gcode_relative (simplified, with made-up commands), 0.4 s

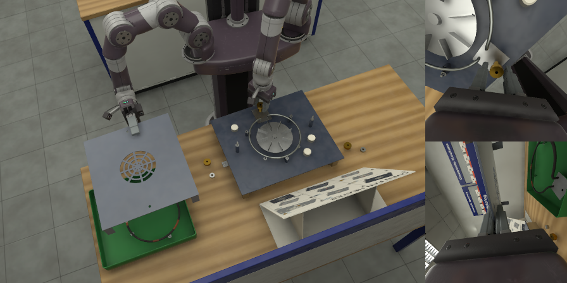R 358 -475 215, 99 12 6, 5 1 -100, 8. L 287 0 112, -1 0 -100, -80 -60 1, 35. Base. Camera 1088 -286 1277, -51 5 -86, 22 97 -7

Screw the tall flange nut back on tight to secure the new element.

T1 G91 G1 X0.0 Y0.0 Z0.0 A0.0 B0.0 C0.0 S0.0
T2 G91 G1 X-0.2 Y-0.7 Z-0.6 A0.2 B0.1 C-37.3 S0.2
